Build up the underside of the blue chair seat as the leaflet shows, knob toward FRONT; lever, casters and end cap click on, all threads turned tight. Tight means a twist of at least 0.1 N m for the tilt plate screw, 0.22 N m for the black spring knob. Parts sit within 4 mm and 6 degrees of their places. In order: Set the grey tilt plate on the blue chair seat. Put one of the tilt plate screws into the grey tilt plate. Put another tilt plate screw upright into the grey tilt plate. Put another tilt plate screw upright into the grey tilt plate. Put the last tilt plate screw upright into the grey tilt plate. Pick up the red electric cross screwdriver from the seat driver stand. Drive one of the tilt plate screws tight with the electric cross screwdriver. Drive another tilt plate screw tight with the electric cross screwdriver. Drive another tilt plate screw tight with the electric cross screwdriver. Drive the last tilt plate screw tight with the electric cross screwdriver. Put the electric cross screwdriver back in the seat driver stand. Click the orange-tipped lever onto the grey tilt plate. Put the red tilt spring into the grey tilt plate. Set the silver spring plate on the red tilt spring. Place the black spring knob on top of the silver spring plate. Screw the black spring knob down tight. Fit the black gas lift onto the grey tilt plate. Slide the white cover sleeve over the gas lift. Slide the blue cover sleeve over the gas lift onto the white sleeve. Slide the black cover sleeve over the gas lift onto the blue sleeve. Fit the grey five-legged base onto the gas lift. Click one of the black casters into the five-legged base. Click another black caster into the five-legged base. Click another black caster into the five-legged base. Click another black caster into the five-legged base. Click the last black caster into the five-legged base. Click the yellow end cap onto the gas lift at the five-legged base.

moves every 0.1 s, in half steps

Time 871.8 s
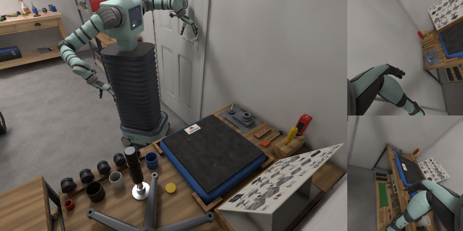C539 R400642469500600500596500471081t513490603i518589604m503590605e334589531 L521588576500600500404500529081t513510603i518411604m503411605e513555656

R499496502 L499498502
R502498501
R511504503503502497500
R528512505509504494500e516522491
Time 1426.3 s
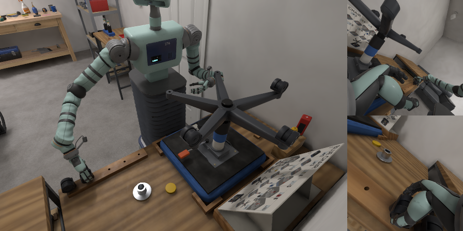C539 R390690377512599507553500415056t513505604i518574605m504574605e366623461 L522640489401509493493500600050t512492605i518429605m503430605e534654580

R501496502t500505500i500495500m500495500
Rt500505500i500495500m500495500
Rt500499500i500495500m500495500
Rt500499500i500498500m500495500
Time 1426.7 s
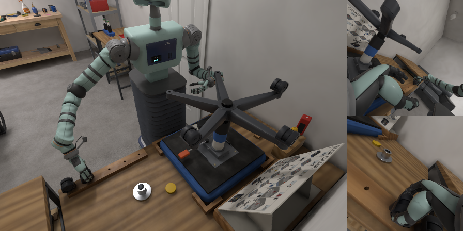C539 R390690377512599507553500415046t513509604i518567605m504568606e366623461 L522640489401509493493500600050t512492605i518429605m503430605e534654580

Rt500504500m500499500
Rt501514499i500495499m500498499
Rt501521497i500490498m500496498
Rt501522496i500487498m500493498
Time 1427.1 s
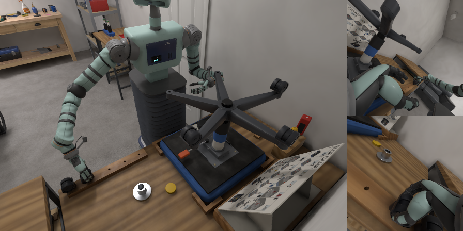C539 R390690377512599507553500415043t513511604i518566605m504567605e366623461 L522640489401509493493500600050t512492605i518429605m503430605e534654580

Rt501522496i500486498m500492498
hold
hold
R501490502
R500484500
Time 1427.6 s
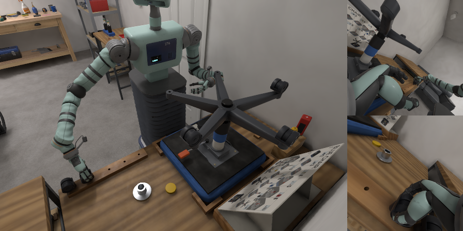C539 R390689377512599507553500415043t512511604i518566605m504567605e365623461 L522640489401509493493500600050t512492605i518429605m503430605e534654580

R500474500500502500500
R502464501
R507452504
R516446506
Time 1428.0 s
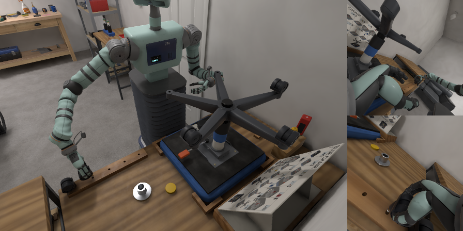C539 R390683377512599507552500415043t512511604i518566605m504567605e362618462 L522640489401509493493500600050t512492605i518429605m503430605e534654580

R535438513
R555432518502498499500
R568430523
R573428526501500498500
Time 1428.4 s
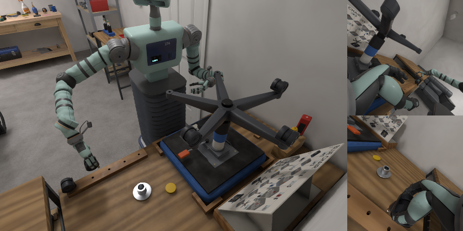C539 R401669380511599508553501415043t512511604i518566605m504567605e357608462 L522640489401509493493500600050t512492605i518429605m503430605e534654580

R575428525t503522496
R575426525501500498500e494456487
R574426528e500460484
R574426528503498497500
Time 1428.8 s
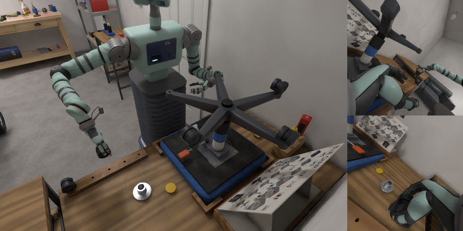C539 R418654386512599509552501415043t513511604i518566605m504567605e356598459 L522640489401509493493500600050t512492605i518429605m503430605e534654580

R574424528
R572424528
R570424531
R570422531501500498500
